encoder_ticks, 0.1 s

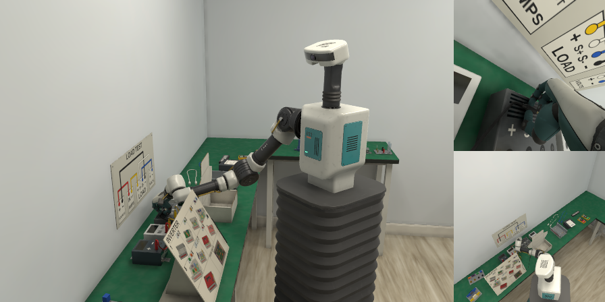R joints 13 35 61 -8 -65 54, 388 -639 57, -23 -18 -96, 48 -88 5, 1, tips 18 35 105, 19 58 107, 7 44 66, -10 41 58, -21 41 53. Torso joints 451. Base. Camera 1105 1036 920, -52 -80 -30, -84 54 -1
2196,2446,2742,1955,1306,2658,1,18,35,105,19,58,107,7,44,66,-10,41,58,-21,41,53,451,0,0,2048

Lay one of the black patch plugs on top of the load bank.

2192,2452,2760,1963,1291,2654,0,18,35,104,19,54,106,7,45,65,-10,42,57,-21,41,53,451,0,0,2048
